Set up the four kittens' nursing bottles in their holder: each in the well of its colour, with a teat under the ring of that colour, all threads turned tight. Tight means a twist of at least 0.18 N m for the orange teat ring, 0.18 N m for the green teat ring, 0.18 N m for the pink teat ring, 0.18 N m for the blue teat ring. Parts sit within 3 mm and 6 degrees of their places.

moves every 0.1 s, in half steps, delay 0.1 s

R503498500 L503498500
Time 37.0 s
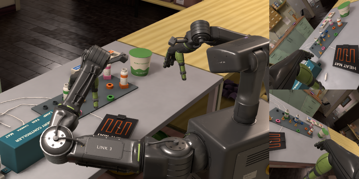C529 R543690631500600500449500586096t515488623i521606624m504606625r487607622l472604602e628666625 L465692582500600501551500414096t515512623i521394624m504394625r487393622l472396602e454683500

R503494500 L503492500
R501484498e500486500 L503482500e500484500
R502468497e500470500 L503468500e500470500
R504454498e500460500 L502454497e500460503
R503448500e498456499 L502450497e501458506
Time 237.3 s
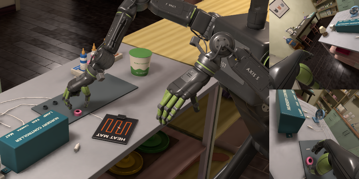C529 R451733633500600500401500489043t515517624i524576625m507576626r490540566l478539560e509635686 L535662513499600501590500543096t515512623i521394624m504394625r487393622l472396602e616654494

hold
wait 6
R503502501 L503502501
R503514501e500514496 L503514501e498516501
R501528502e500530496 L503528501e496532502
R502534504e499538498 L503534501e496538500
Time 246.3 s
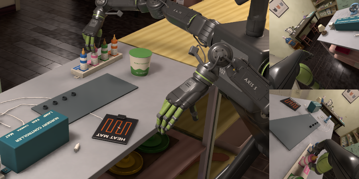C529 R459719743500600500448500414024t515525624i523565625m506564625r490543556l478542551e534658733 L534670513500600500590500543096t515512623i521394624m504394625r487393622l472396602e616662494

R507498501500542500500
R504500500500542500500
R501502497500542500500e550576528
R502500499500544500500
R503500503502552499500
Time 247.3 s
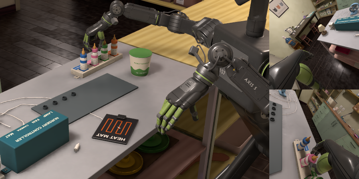C529 R459719743500600500401500512024t514525624i523565625m506564625r490543556l478542551e557686744 L535670514499600500590500543096t515512623i521394624m504394625r487393622l472396602e616662494

R503502503499596498500
R505502502501600497500t502518496
R504502500500602496500
R505502502498600496500
R508500508501598497500
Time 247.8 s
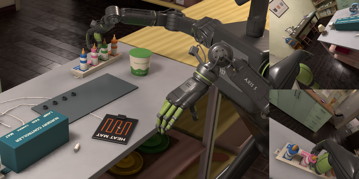C529 R459719743500600499441500581024t514525625i523565625m506564625r490543556l478542551e546669742 L535670514499600500590500543096t515512623i521394624m504394625r487393622l472396602e616662495

R508500508501598497500
R505500502499600498500
R503500497500602500500
R503500497500602500500
R503502497498578501500
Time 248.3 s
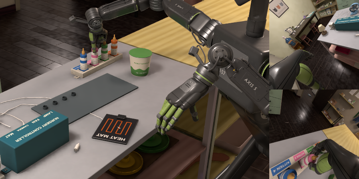C529 R460719744500600500530500595024t515525625i523565625m506564625r490543556l478542551e523648721 L535670513499600500590500543096t515512623i521394624m504394625r487393622l472396602e616662494

R503500497498536501500
hold
R504500500
hold
hold
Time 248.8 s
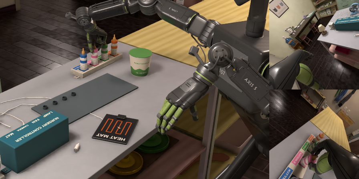C529 R459719744499600500554500584024t515525625i523564625m506564625r490543556l478542551e520650717 L535670514499600500590500543096t515512623i521394624m504394625r487393622l472396602e616662494

R502498499500500500500
hold
hold
Rt502519495m500491497
R504496498500500500500
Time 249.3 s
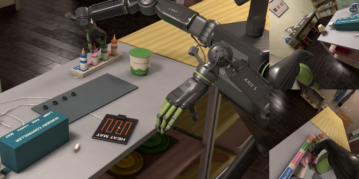C529 R459719743499600500554500584024t515525625i523565625m506564625r490543556l478542551e520650716 L535670514499600500590500543096t515512623i521394624m504394625r487393622l472396602e616662494

hold
R502498499
hold
Rt501513497i499495498m500493497
R503498501500494500500t500504499i500498499m500498499
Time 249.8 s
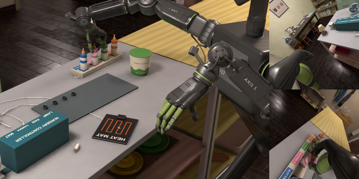C529 R459719743500600500554500584024t515525625i523565625m506564625r490543556l478542551e520650716 L535670514499600500590500543096t515512623i521394624m504394625r487393622l472396602e616662494

R503500501500490500500t500499500i500501500m500501500
R504498500500488500500t500497500i500503500m500504500
R504498500500480500500t500495500i500506500m500507500
R503498503500446500500t500494499i500508500m500509500r500500503l500499501
R503496503500414500500t500497499i500506500m500506500r500499504l501498505
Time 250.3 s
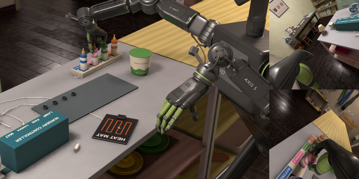C529 R459719744500600500533500594036t515520625i523571625m506571625r490543556l478541551e525648722 L534670514500600500590500543096t515512623i521394624m504394625r487393622l472396602e616662494

R504496500500402500500t500499500r500498507l500499504
R504498498501402502500t500501500l501499506e586566585
R501498497501410502500r500500503
R498498495501416502500t500501500r500500502l501499504e569656546
R497500493501414502500r500500502l500500502
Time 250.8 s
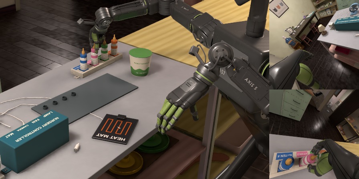C529 R459719743500600499448501585039t515519624i523574625m506574625r490541564l479539558e546670742 L535670514499600500590500543096t515512623i521394624m504394625r487393622l472396602e616662495

R503498503503406501500
R505496502503402501500r500499501e545570502
R505496502503402501500r500499501
R505496502501402502500
R503498501501404502500
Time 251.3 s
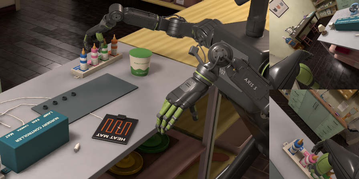C529 R459719743501600500401501512039t515520624i523574625m506574625r490540566l478539559e556689742 L535670514499600500590500543096t515512623i521394624m504394625r487393622l472396602e616662494

R502496499501406502500
R502496499501422502500
R502494499501440502500
R503496497503450501500
R505496496503452501500
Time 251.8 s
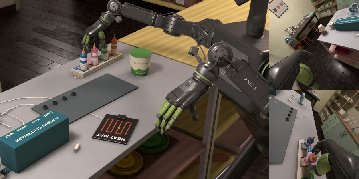C529 R459719743500600500415500448039t515520624i523574625m506574625r490540566l478539559e549682742 L535670514499600500590500543096t515512623i521394624m504394625r487393622l472396602e616662494

R504496500500458500500
R503496503500468500500
R506496504501476502500
R505498502501476502500
R504500500500476500500
